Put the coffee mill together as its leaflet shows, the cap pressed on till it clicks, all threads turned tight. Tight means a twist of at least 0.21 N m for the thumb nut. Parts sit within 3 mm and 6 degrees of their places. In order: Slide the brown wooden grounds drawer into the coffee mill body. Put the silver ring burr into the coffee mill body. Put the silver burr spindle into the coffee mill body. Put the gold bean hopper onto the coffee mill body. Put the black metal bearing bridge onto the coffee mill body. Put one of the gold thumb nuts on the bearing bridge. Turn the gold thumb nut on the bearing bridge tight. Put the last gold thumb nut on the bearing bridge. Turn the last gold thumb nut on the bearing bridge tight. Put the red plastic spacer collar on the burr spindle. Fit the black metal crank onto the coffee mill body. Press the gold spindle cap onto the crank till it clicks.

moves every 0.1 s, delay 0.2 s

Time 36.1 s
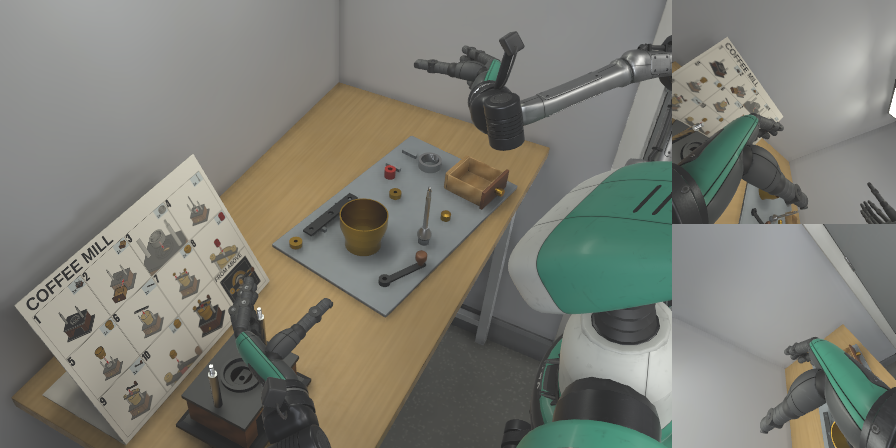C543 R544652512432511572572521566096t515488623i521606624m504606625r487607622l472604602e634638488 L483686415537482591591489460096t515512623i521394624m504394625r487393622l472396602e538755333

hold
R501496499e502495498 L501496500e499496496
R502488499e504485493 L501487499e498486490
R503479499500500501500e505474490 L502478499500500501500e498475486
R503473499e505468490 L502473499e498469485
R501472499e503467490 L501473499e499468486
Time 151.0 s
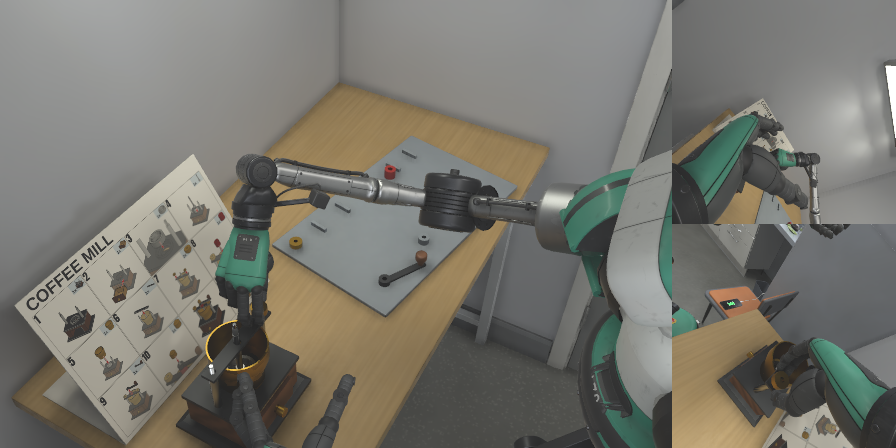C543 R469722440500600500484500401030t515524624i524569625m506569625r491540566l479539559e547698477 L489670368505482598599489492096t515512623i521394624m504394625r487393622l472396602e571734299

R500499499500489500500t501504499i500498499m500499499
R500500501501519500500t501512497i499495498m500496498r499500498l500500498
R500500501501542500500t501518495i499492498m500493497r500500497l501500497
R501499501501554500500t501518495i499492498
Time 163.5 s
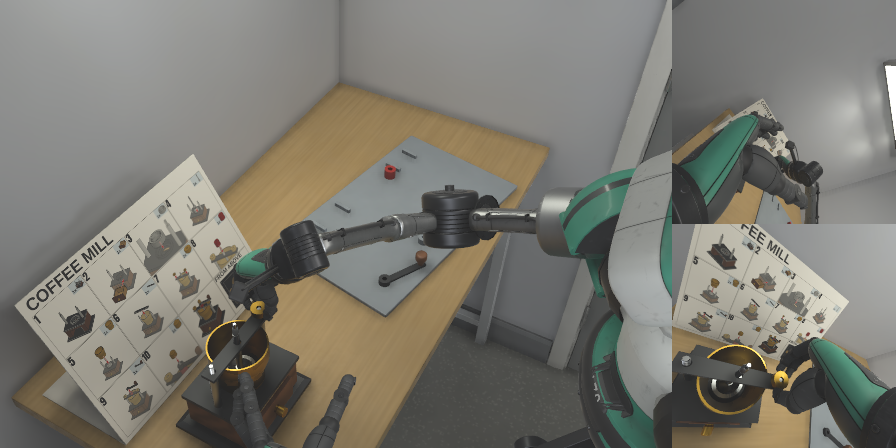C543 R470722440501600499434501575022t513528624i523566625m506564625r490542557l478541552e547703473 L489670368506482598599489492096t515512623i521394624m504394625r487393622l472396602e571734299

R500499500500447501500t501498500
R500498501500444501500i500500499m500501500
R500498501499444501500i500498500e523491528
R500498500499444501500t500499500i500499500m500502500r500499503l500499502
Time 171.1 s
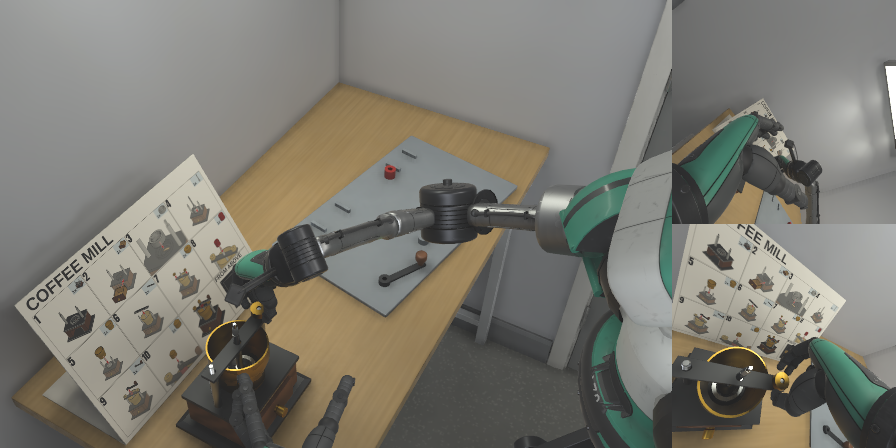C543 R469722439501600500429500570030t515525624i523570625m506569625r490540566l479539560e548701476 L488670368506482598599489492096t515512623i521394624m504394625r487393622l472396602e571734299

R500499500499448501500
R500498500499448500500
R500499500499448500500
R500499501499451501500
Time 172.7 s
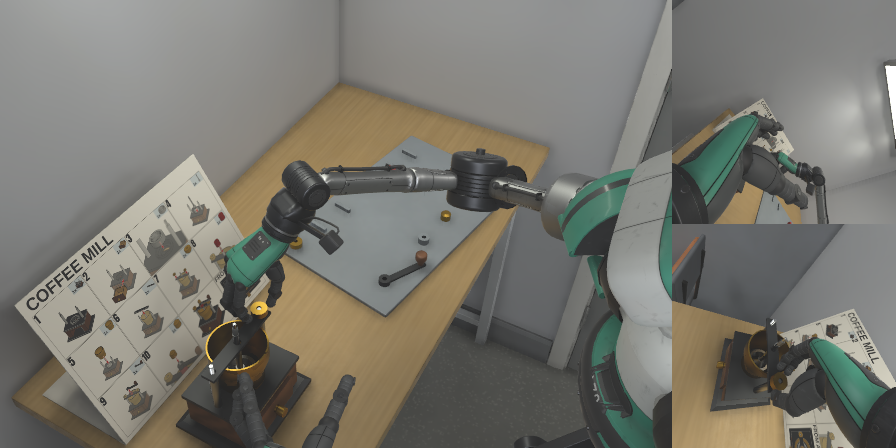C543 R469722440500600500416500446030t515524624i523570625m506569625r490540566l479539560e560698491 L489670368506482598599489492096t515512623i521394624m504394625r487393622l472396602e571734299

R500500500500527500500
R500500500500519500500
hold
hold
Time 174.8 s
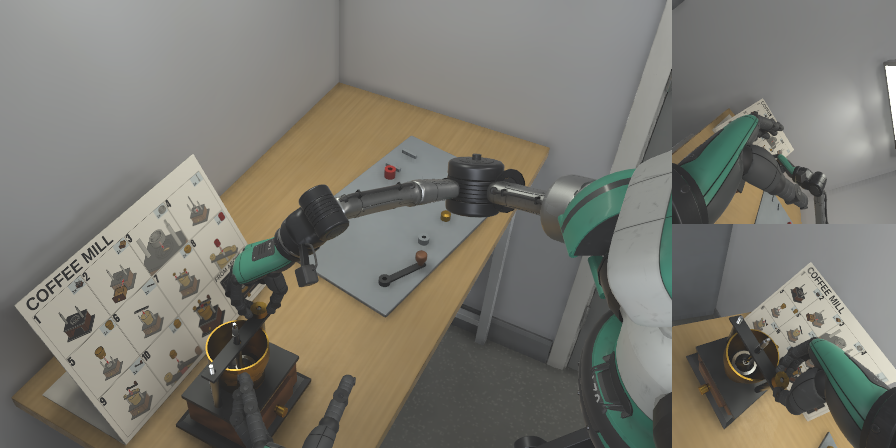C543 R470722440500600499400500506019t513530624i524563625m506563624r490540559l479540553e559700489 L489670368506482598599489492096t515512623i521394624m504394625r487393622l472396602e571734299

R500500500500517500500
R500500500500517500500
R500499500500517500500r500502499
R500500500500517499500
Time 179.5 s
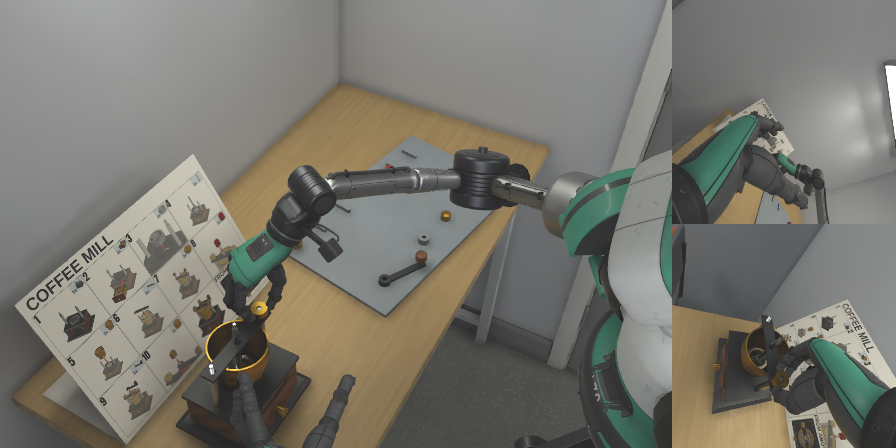C543 R470723440500600500411500454019t516530623i524565625m506564624r490540563l479539557e561698491 L489670368506482598599489492096t515512623i521394624m504394625r487393622l472396602e571734299

R499499499500512500500r500500497l500501498
R500499500500515500500l500500498
R500499500500516500500
R500499500500516500500r500501498l500501498
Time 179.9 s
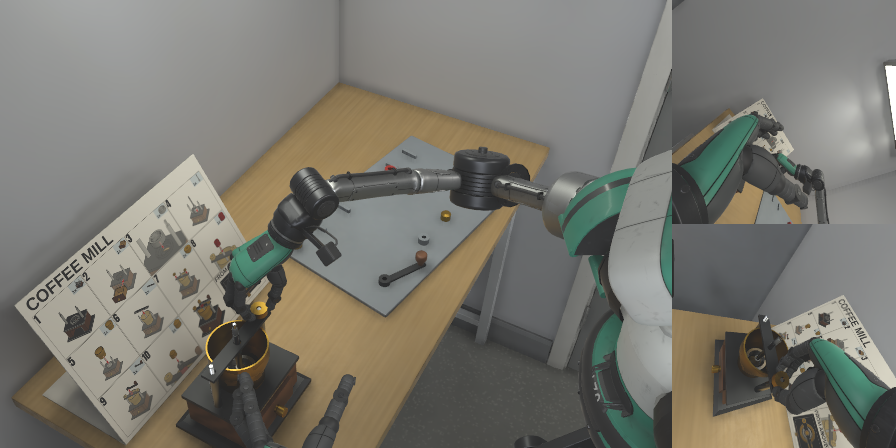C543 R470722440500600500408500462019t514530624i523564625m505563624r490540560l479540554e561698491 L489670368506482598599489492096t515512623i521394624m504394625r487393622l472396602e571734299

R499499500500515500500
R500500500500515500500
R500500500500515500500t506532486i498485494r499501499l500501499
R500500501500516500500
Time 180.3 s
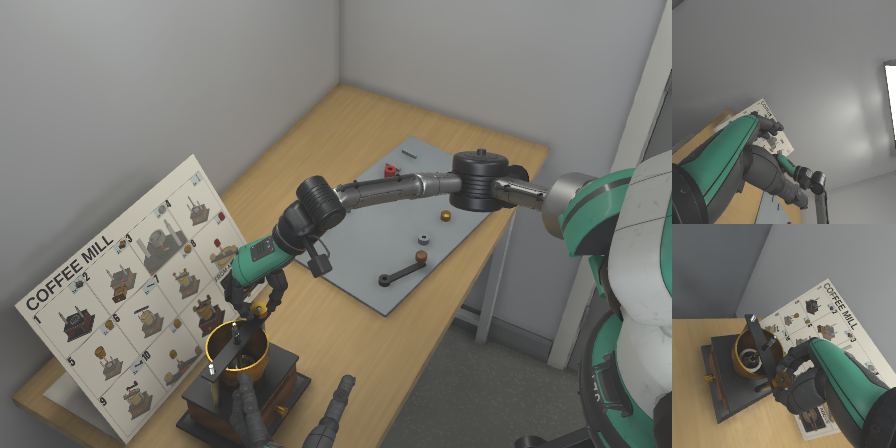C543 R470722440500600500401500483019t513530624i523564625m505563625r490541558l479541552e561698491 L489670368506482598599489492096t515512623i521394624m504394625r487393622l472396602e571734299

R500499501500516500500
R500499501501516499500r500501499e493498495
R500500501501515499500
R500500500500515500500
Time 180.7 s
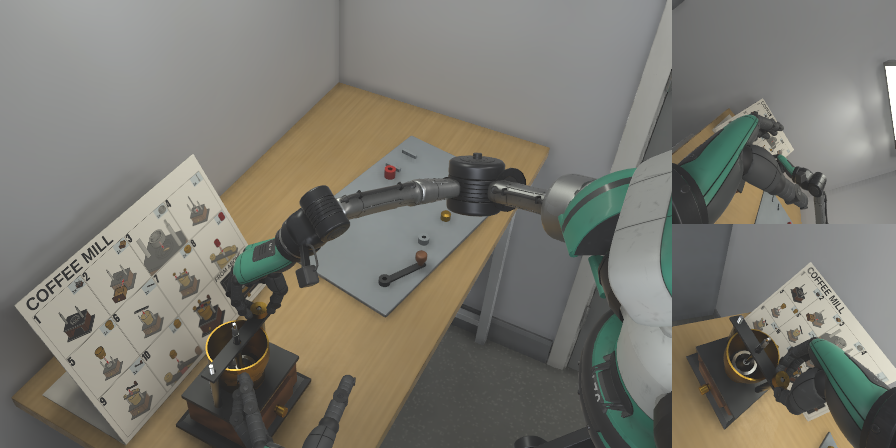C543 R470722439500600499400500506018t512530623i524563625m505564625r490541557l478542551e559699489 L489670368506482598599489492096t515512623i521394624m504394625r487393622l472396602e571734299

R500500501500516500500t508532487r500501499
R500500501500516500500
R500500501501516499500t510531486
R500500501500515499500
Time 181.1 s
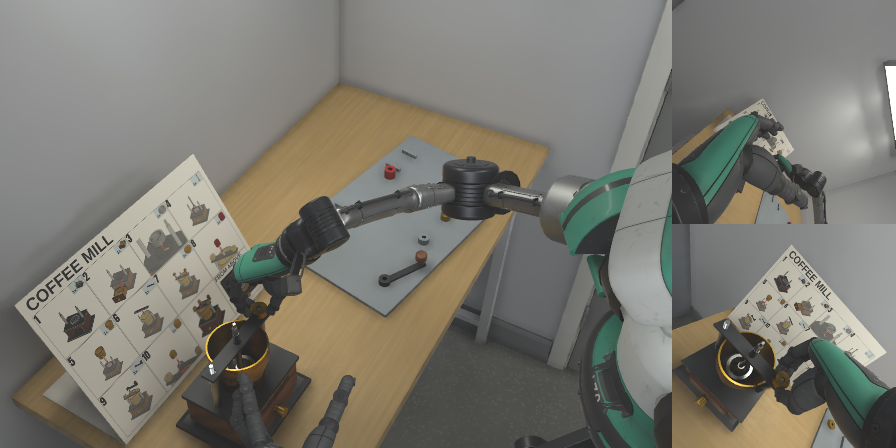C543 R470722439500600499404500527018t511531623i524563625m505564625r490542556l478542551e556699486 L489670368506482598599489492096t515512623i521394624m504394625r487393622l472396602e571734299

R500500501500515500500
R500500501500516500500t511532486
R500500501501515500500
R500500501500510500500
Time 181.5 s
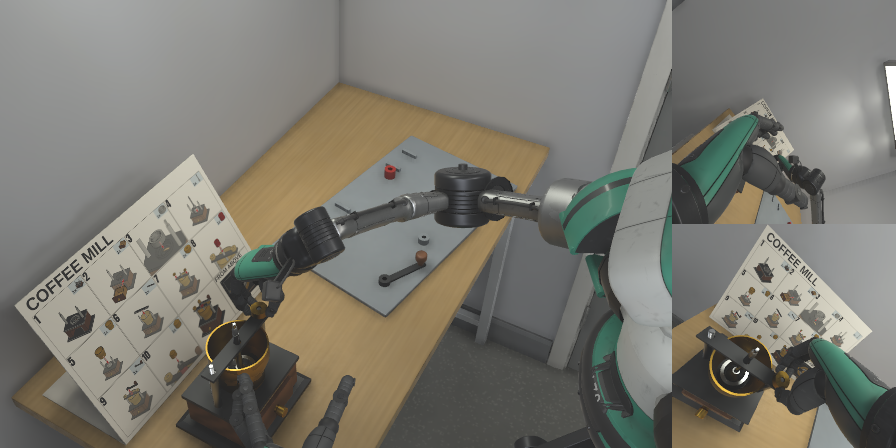C543 R469722439500600500412500547018t511530623i524563625m505564625r490543556l478542551e553700482 L489670368506482598599489492096t515512623i521394624m504394625r487393622l472396602e571734299

R500500501500497500500t513532486m500484493
hold
hold
hold
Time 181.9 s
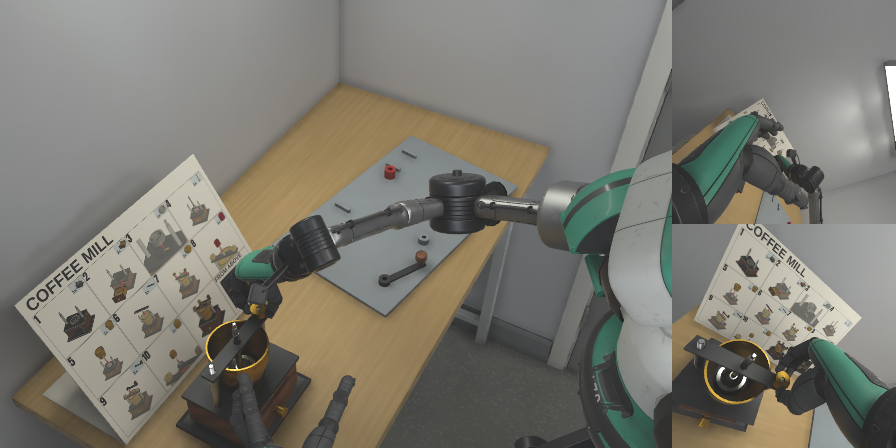C543 R469722439500600500417500556018t510531623i524563624m506564625r490543556l478542551e551701480 L489670368506482598599489492096t515512623i521394624m504394625r487393622l472396602e571734299

R500500500t514532486i497485495
R500500500500502500500
R500500500499508500500
R500500500499514500500
R500500500500517499500
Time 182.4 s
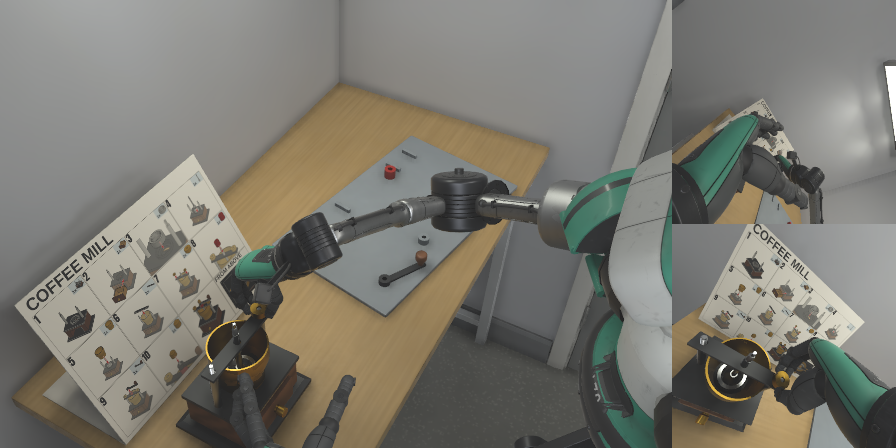C543 R470722439500600500416500554018t512530623i525563625m506564625r490543556l478542551e551701481 L489670368506482598599489492096t515512623i521394624m504394625r487393622l472396602e571734299

R500500500501518499500
R500500500500518500500t515533485i496485494
R500500500500516500500
R499500499500510500500
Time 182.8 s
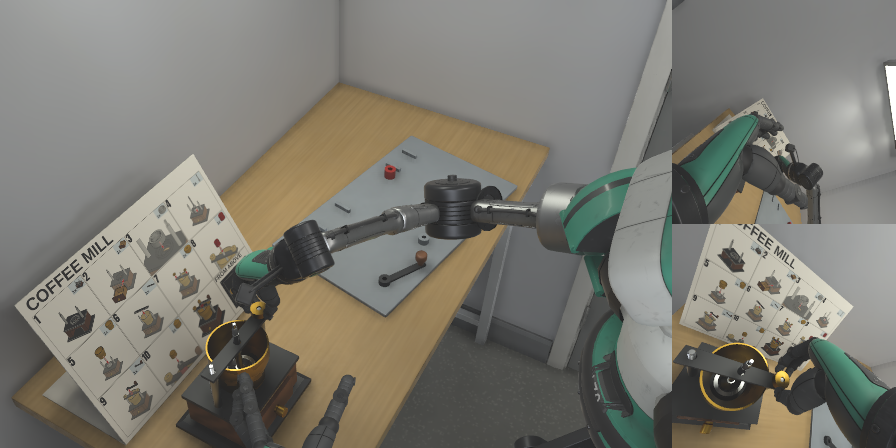C543 R469722439500600500429500571019t512530623i525563625m506565625r490543556l478542551e548701476 L489670368506482598599489492096t515512623i521394624m504394625r487393622l472396602e571734299

Rt515533485i496482493m500488494
hold
hold
R498500498500506500500e496496497
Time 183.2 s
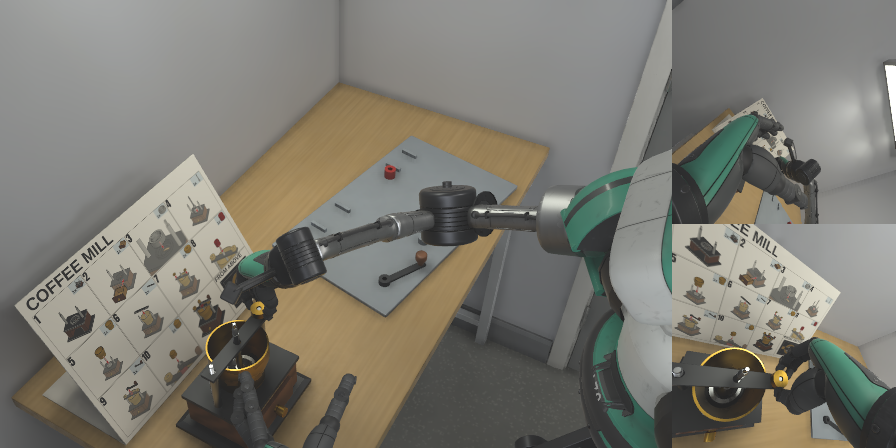C543 R470722440500600500441500581018t512530623i524564625m506562624r490543556l478542551e546701473 L489670368506482598599489492096t515512623i521394624m504394625r487393622l472396602e571734299

R498500497499511500500e492484499
R498500497499514500500t517533485m499488495e490473502
R498500498500515500500e490469502
R497499497500515500500e490470499
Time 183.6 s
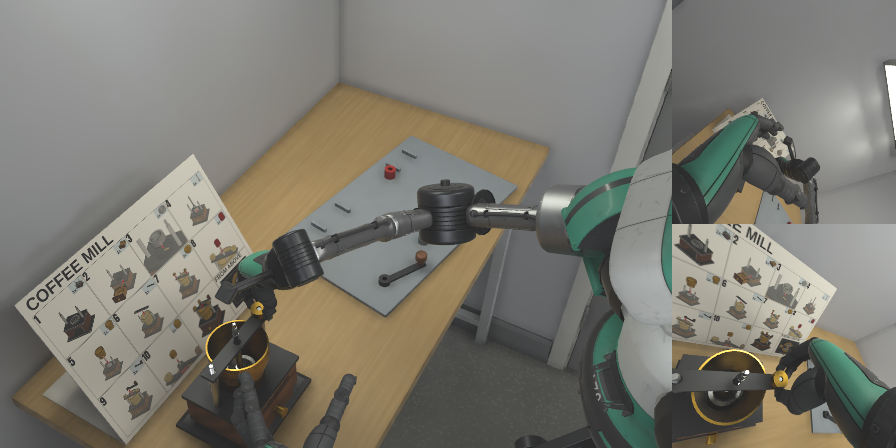C543 R470722440500600500447500585018t511531623i523565625m507562624r490543556l478542551e545699473 L489670368506482598599489492096t515512623i521394624m504394625r487393622l472396602e571734299

R496499497499513500500m499492497e491474497
R495499497499508500500e494483497
hold
hold
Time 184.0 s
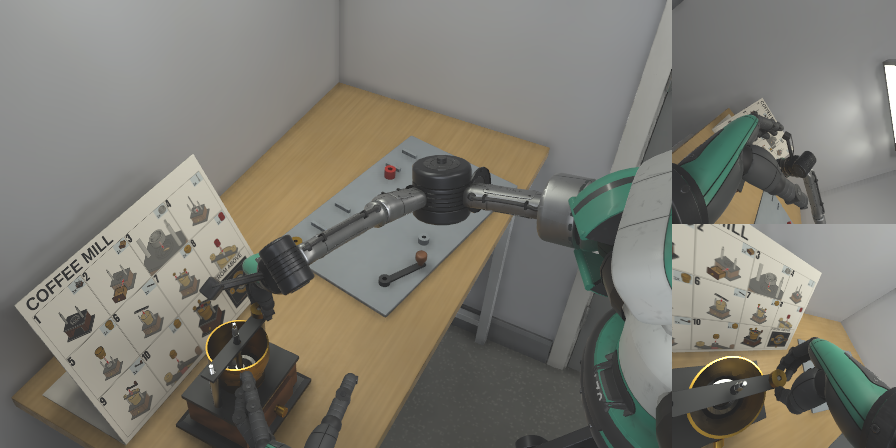C543 R471722440500600500465500594016t512532623i523565625m506558623r490543556l478542551e541687473 L489670368506482598599489492096t515512623i521394624m504394625r487393622l472396602e571734299

hold
R499501500500500500500
hold
hold
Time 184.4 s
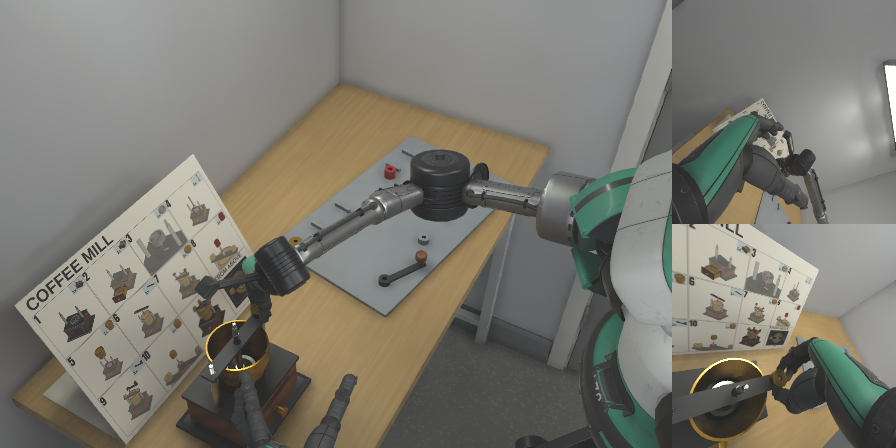C543 R471722440501600500467500594017t516531624i522566625m505559624r490543556l478542551e541686473 L489670368506482598599489492096t515512623i521394624m504394625r487393622l472396602e571734299

Rm500494497
R499500500500500500500
hold
hold
Rt511533484i498479492
